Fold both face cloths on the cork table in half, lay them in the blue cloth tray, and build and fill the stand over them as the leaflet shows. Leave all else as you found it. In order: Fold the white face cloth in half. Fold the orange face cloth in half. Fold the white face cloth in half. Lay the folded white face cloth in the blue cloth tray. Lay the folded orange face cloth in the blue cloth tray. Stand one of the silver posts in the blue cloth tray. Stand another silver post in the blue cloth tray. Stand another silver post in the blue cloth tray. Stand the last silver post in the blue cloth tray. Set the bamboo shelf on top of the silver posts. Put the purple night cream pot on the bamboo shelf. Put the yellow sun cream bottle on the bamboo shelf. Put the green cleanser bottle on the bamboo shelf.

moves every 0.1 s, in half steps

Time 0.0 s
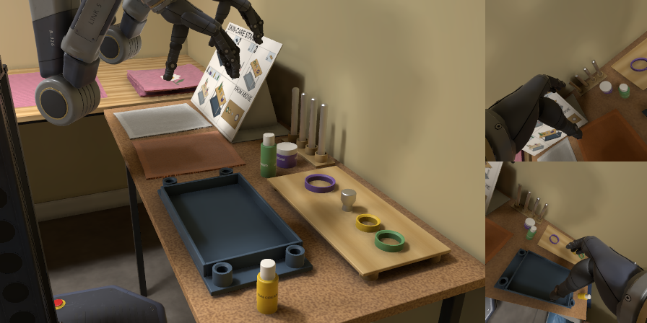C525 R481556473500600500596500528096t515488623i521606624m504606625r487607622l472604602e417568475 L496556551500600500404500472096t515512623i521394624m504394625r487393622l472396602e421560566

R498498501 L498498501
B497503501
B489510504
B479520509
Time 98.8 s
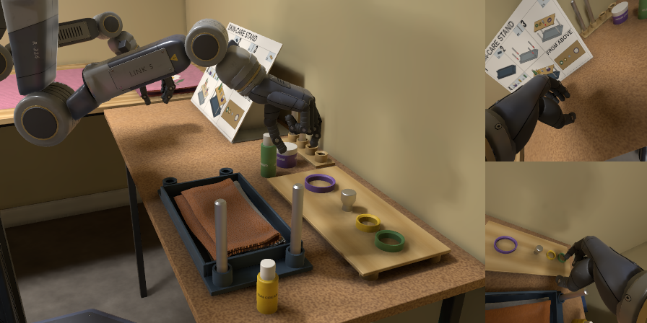C525 R525583454520598500598480501025t515518624i516575625m506543573r490541563l478539557e417568450 L440603583500600500406500465034t515478625i521429625m504428625r487428622l472426609e355562529

R511500606501484497500r500500502
R510500609501484497500i499500500r500500502
R510500609502482499500l500500501
R509500607502482499500r500499501e524498528
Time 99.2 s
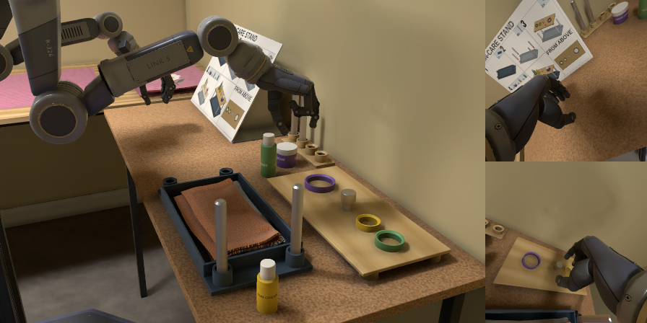C525 R528583478521598503597479513026t515518624i515575625m507544574r490541565l479539559e421568453 L440603583500600500406500465034t515478625i521429625m504428625r487428622l472426609e355562529

R509500607501484497500r500499501
R510500609501484497500
R511500606501484497500
R511500606502482499500
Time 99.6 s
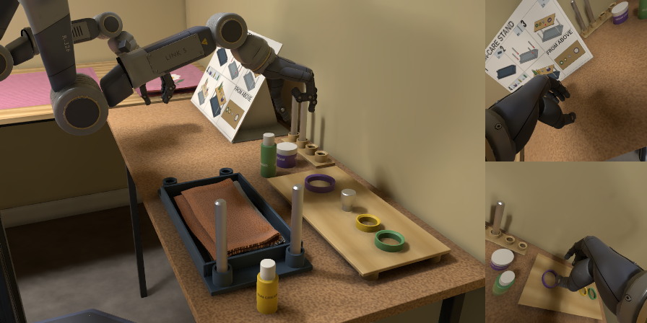C525 R530583502522597506594477525026t515518624i515575625m507544574r490540566l479539560e427567460 L440603583500600500406500465034t515478625i521429625m504428625r487428622l472426609e355562529

R511500606502482499500
R511500606501484497500
R511500606501484497500
R509498607501484497500
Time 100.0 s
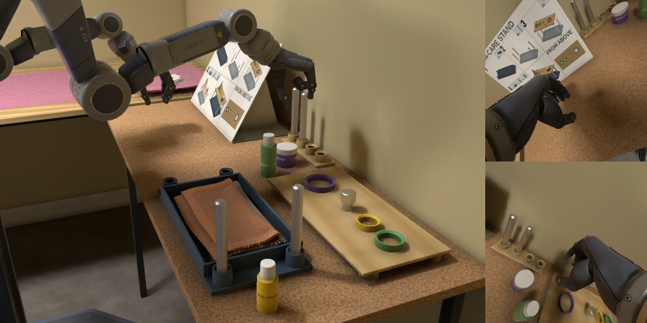C525 R533584522522597509590476535026t515518624i515575625m507544574r490540566l479539560e435563469 L440603583500600500406500465034t515478625i521429625m504428625r487428622l472426609e355562529

R511498606501484497500
R510500604502482499500
R509500595502484499500
R507498585502486499500
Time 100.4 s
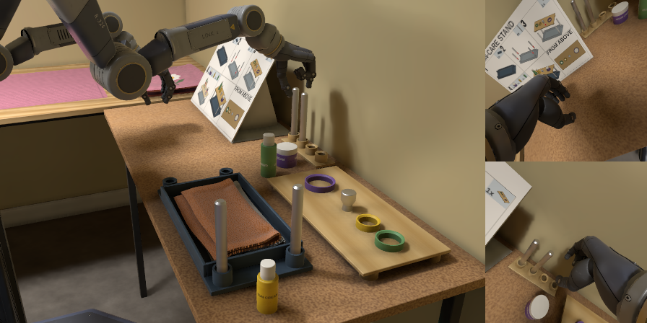C525 R536584548521597512585476547026t515518624i515575625m507544574r490540566l479539560e443557479 L440603583500600500406500465034t515478625i521429625m504428625r487428622l472426609e355562529

R505498565502490499500
R504498545502494499500
R501498521502496499500
R499498505
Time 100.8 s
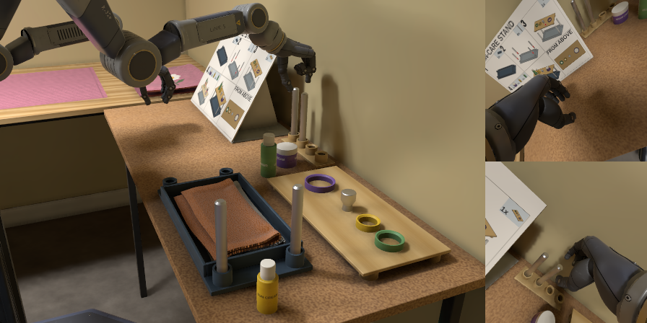C525 R536584557521597513582475551026t515518624i515575625m507544574r490540566l479539560e447552484 L440603583500600499406500465034t515478625i521429625m504428625r487428622l472426609e354562529

hold
hold
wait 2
R500498496
hold
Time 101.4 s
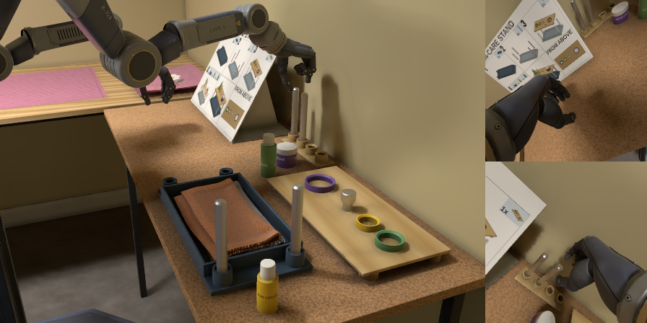C525 R537584556521597513582475551026t515518624i515575625m507544574r490540566l479539560e446552484 L440603583500600499406500465034t515478625i521429625m504428625r487428622l472426609e354562529

R500500496
hold
hold
hold
R511514503t500502500i500499500
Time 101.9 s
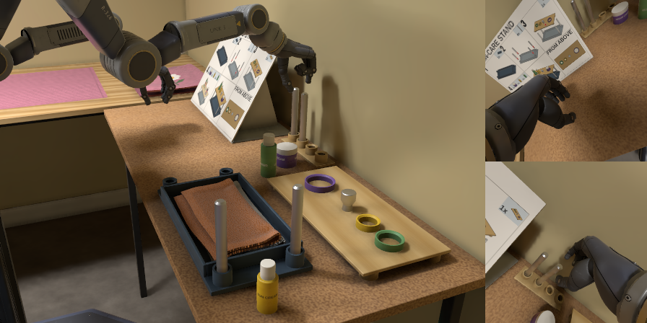C525 R537584556521597513582475551026t515518624i515575625m507544574r490540566l479539560e447552484 L440603583500600499406500465034t515478625i521429625m504428625r487428622l472426609e354562529

R522532505501500497500t500506499i501495499m500500499r500500499l500500499
R518544503t500503500i500497500m499500500r500501500l500501500
R506548499t500503500i500497500
R499530498t500507499i500493499m500500498r500500498l500500499
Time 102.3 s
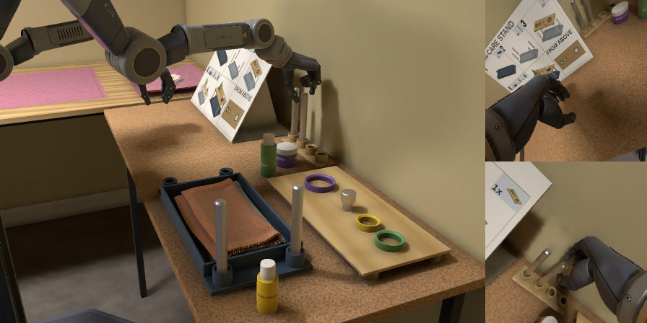C525 R540593557522597514582474551020t515522624i515572625m506543574r490541566l478539559e449551484 L440603583500600499406500465034t515478625i521429625m504428625r487428622l472426609e354562529

Rt500501500i500499500m500500501r500499500l501500500
Rt500506499i500495499m501500500r500500499l501500499
Rt500497501i500502501m500500502r500500501l500500501
Rt500502501i500499501l500500501
Rt500502501i500498501r500500501
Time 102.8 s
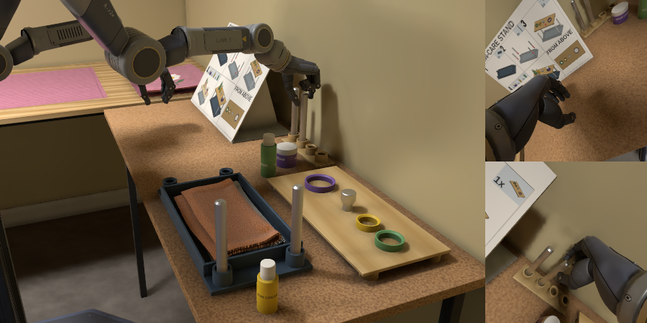C525 R540594557522596514582474551016t515525624i515569625m506543574r490540565l479539559e449551484 L440603583500600499406500465034t515478625i521429625m504428625r487428622l472426609e354562529

Rt500505500i500496500
Rt500506500i500494500
Rt500505500i500495500
Rt500505500i500495500
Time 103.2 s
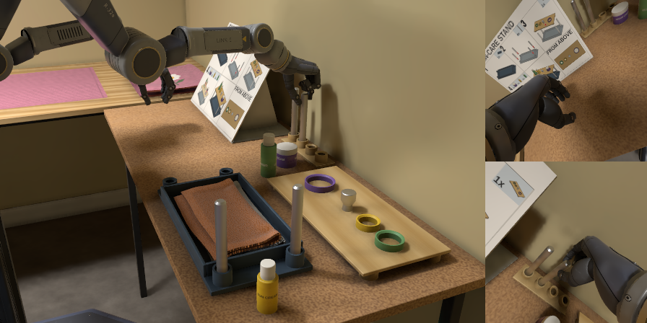C525 R540594557522596514582474551007t516531625i515564626m506543574r490540566l479539560e449551484 L440603583500600499406500465034t515478625i521429625m504428625r487428622l472426609e354562529

Rt499505500i500494500
Rt500504499i501495499
Rt500509497i501490497m500500497r500500498l500500498
Rt502514494i503485494r500500497
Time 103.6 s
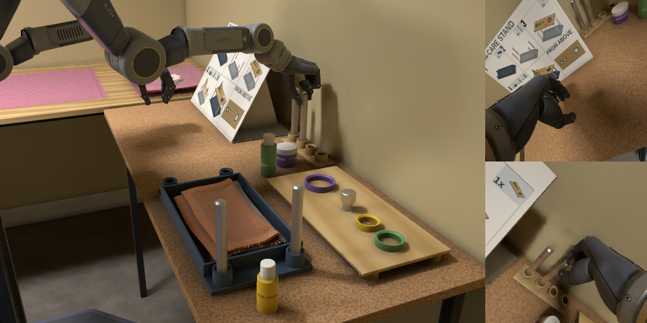C525 R540594557522596514582474551006t515532625i516562626m506543574r490540566l479539560e449551484 L440603583500600499406500465034t515478625i521429625m504428625r487428622l472426609e354562529

R499496498t502515495i502486495m500500497l501500497
R499482498t502517495i502485495m500500497r500500497l501501497
R498462497m500500497r500500497
R491446494t502516495m500500497l500500498
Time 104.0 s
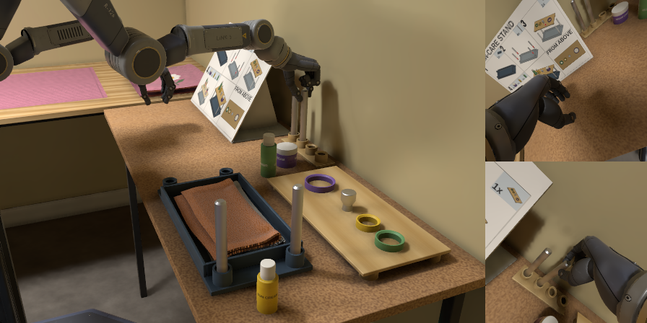C525 R540591557522597514582474551004t515533624i515561625m506544570r490540562l479540556e449551484 L440603583500600499406500465034t515478625i521429625m504428625r487428622l472426609e354562529

R481442484500496500500m500500497r500500497l500500498
R458454462498486501500
R435470444498480501500m500500497r500501497l500501498
R422484433498476501500
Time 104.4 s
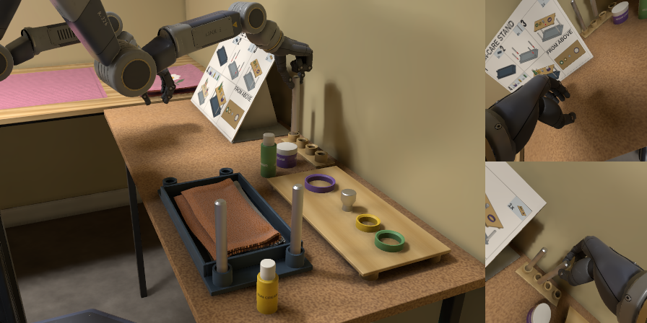C525 R532581550521597515577474558004t515533625i515561625m506544567r490540559l479540554e443557478 L440603583500600499406500465034t515478625i521429625m504428625r487428622l472426609e354562529

R419490432498474501500m500500497r500501498l500501498
R421496431499474503500
R421500431499474503500
R419500432498474501500m500501498r499501499l500501499
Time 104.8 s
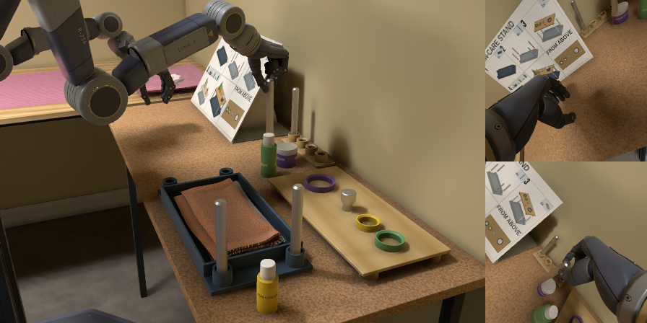C525 R516580538518597517567475570004t515533625i515561625m507544564r490541557l478541552e432565464 L440603583500600499406500465034t515478625i521429625m504428625r487428622l472426609e355562529

R419500432497474502500
R421500431497476502500
R422500433498476501500
R420500434499474503500
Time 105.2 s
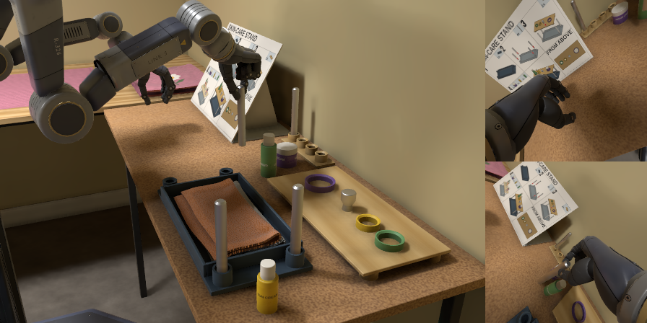C525 R497580522514597519550476583005t515533625i515561625m507545562r490542556l478542551e420568451 L440603583500600499406500465034t515478625i521429625m504428625r487428622l472426609e355562529

R421502431499474503500
R421502431497474502500
R421500431497476502500
R422500433498476501500
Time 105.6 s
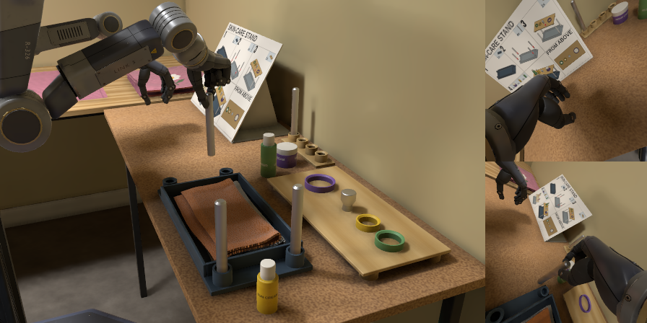C525 R480580507509598520534478591005t515533625i515561625m507545562r490542556l478542551e406567441 L440603583500600499406500465034t515478625i521429625m504428625r487428622l472426609e355562529

R420502434499474503500e440480455
R425502438498476504500
R433504445498480501500
R456514459498486501500
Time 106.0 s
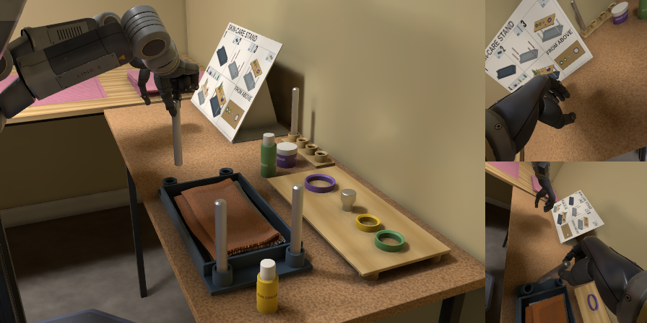C525 R463580495505598521518479596005t515533625i515561625m507545562r490542556l478542551e393562431 L440603583500600500406500465034t515478625i521429625m504428625r487428622l472426609e355562529

R476522477498492501500
R490518492
hold
hold
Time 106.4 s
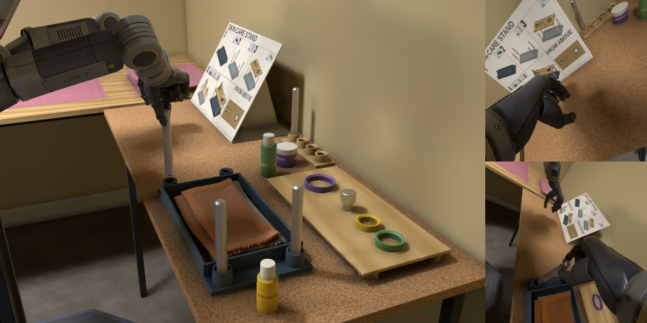C525 R460583492504598520514479597005t515533625i515561625m507545562r490542556l478542551e390560429 L440603583500600500406500465034t515478625i521429625m504428625r487428622l472426609e355562529

hold
hold
hold
hold
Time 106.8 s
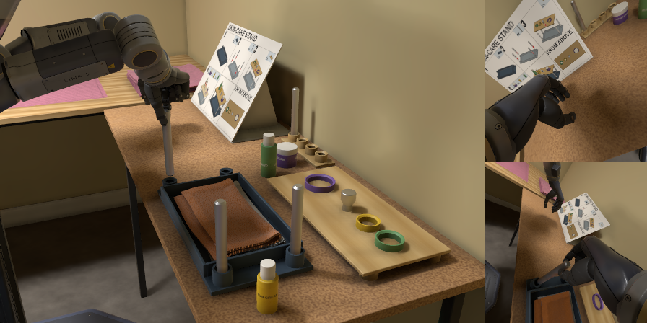C525 R460583492504598520514480597005t515533625i515561625m507545562r490542556l478542551e390560429 L440603583500600500406500465034t515478625i521429625m504428625r487428622l472426609e355562529

hold
hold
R496506500
R494514501
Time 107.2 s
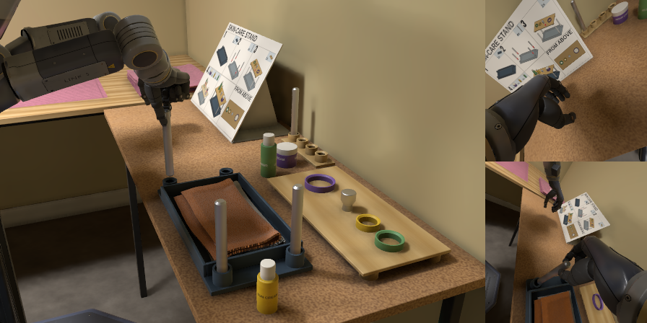C525 R460584492504598520514480597005t515533625i515561625m507545562r490542556l478542551e389560429 L440603583500600500406500465034t515478625i521429625m504428625r487428622l472426609e355562529

R496520500501500497500
R497524499
R499526498
R499526498
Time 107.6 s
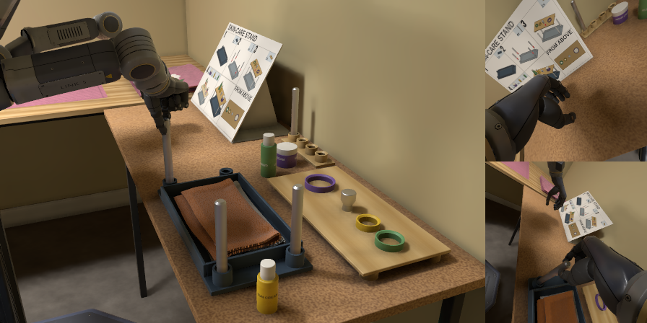C525 R460589492505598520514479597005t515533625i515561625m507545562r490542556l478542551e387559428 L440603583500600500406500465034t515478625i521429625m504428625r487428622l472426609e355562529

R497524499
R497522499
R497514499
hold
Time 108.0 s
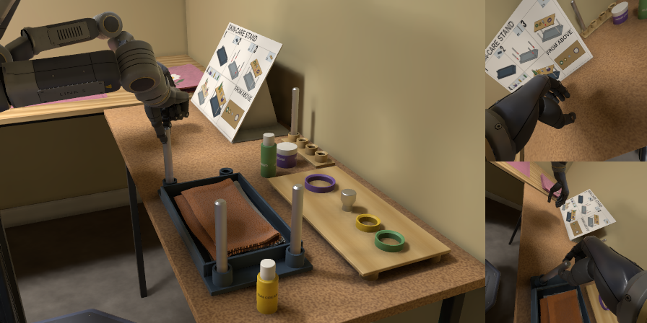C525 R460593492505598520514479597005t515533624i515561625m507545562r490542556l478542551e387558427 L440603583500600500406500465034t515478625i521429625m504428625r487428622l472426609e355562529

hold
Rt500508498i501492498 L500500500
R500500500t500500501i500499500
R500496500t500498500i500501500
R500490500t501497500i500503500
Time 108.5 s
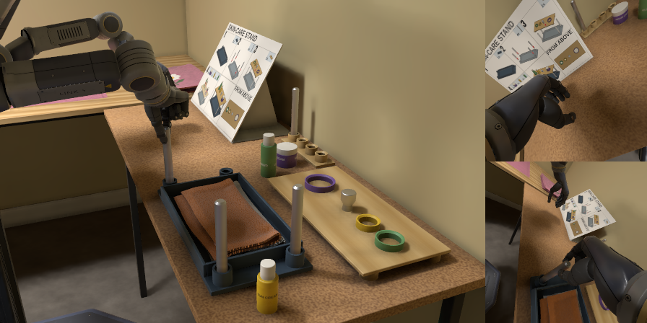C525 R460593492505598520514479597007t515532625i515562626m507545562r490542556l478542551e387558427 L440603583500600500406500465034t515478625i521429625m504428625r487428622l472426609e355562529

R500468500t501497499i500504499
R505444504t500492499i500508499m500500502r500499502l500499501
R525442525500506500500t500488500i500511500m500497504l501498505
R546450549500514500500t499490500m500498508r500499506l500499503
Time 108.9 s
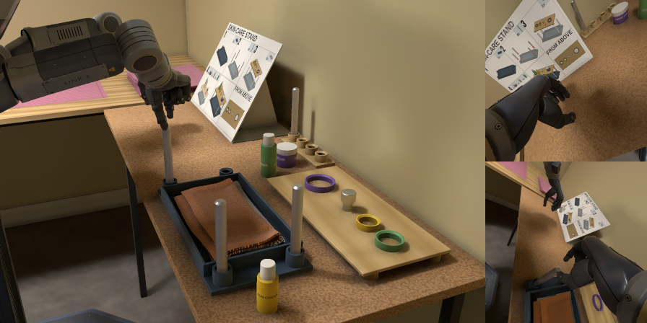C525 R461585493506598520515479597015t516527624i515568625m507545563r490541557l478542552e391561430 L440603583500600500406500465034t515478625i521429625m504428625r487428622l472426609e355562530

R562460567501518502500m500499509r500499504l501498505
R569470575503520501500l501499504
R572478576502520499500m500501504r500500502
R572486576502520499500r500500502l500500502
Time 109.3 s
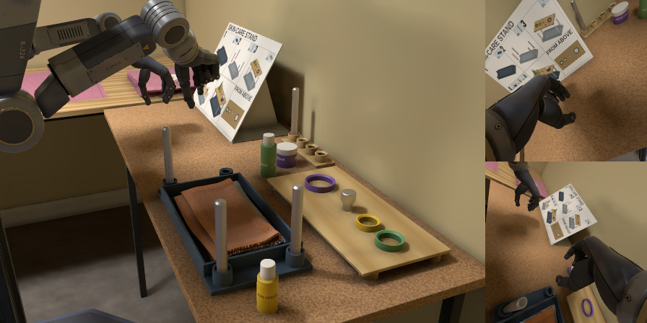C525 R475577508508598520528478594025t515519624i515575626m507543573r490540562l479539557e408567442 L440603583500600500406500465034t515478625i521429625m504428625r487428622l472426609e355562529

R572494576502520499500r500500502l500500502
R570500577503520498500r500500502
R570506577503522498500r500500502
R572512576502522499500r500500502
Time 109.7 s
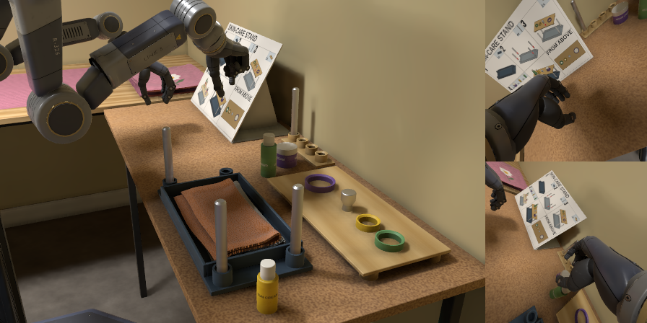C525 R493577527511597520544477587026t515518624i515575626m507543574r490540565l478539560e422568453 L440603583500600500406500465034t515478625i521429625m504428625r487428622l472426609e355562529

R572514576502520499500
R573514577503520498500
R573514577502522496500
R572514576501522497500
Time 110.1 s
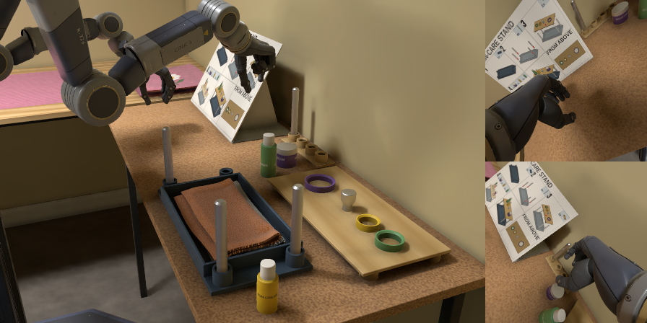C525 R510580544514597519557476579026t515518624i515575626m507543574r490540566l479539560e434564466 L440603583500600500406500465034t515478625i521429625m504428625r487428622l472426609e355562529

R570514577502520499500
R571514574503520498500e542460568
R565512568503520498500
R556512562502518499500
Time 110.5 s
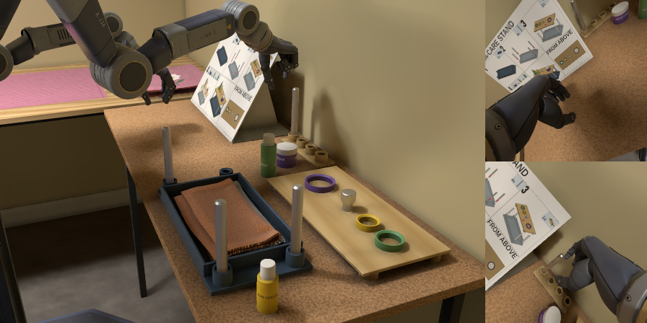C525 R525582560517597518568475569026t515518624i515575626m507543574r490540566l479539560e444555481 L440603583500600500406500465034t515478625i521429625m504428625r487428622l472426609e355562529

R544510546501512497500
R529508529501508497500
R515504512
R503502501502502499500
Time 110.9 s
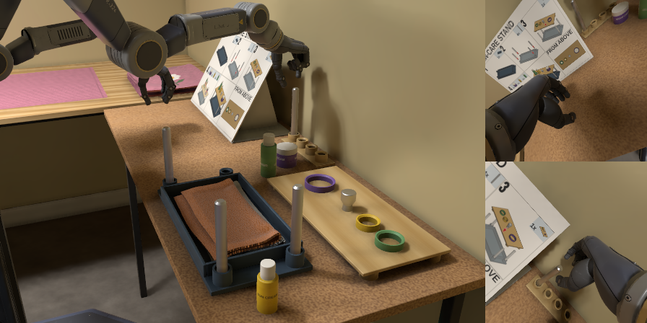C525 R533584568519597517572475565026t515518624i515575626m507543574r490540566l479539560e449548488 L440603583500600499406500465034t515478625i521429625m504428625r487428622l472426609e355562529

R498500497
hold
hold
hold
R500500496
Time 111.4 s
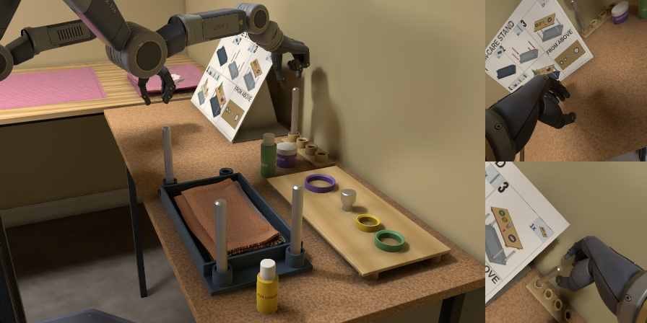C525 R533584568519597517572474564026t515518624i515575626m507543574r490540566l479539560e449548487 L440603583500600499406500465034t515478625i521429625m504428625r487428622l472426609e355562529

R500500496
hold
hold
R510516501t500502500i500498500
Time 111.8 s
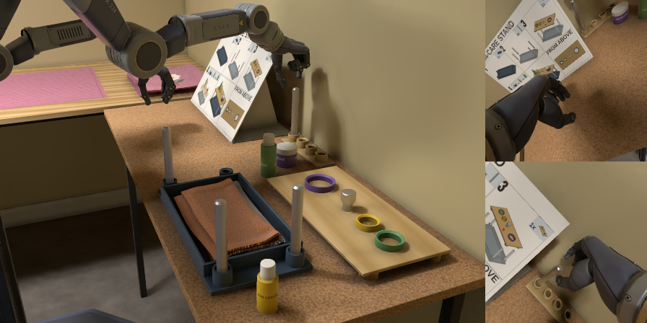C525 R533584568519597517572474564026t515518624i515575626m507543574r490540566l479539560e449548487 L440603583500600499406500465034t515478625i521429625m504428625r487428622l472426609e355562529

R519534505t500506499i500494499m500500499r500500499l500500499
R515546502t500503500i500496500m500500501r501500500l501500500
R504546500t500503500i500496500r500500499
R498528497t501507499i501493499m500500499r500500498l500500498
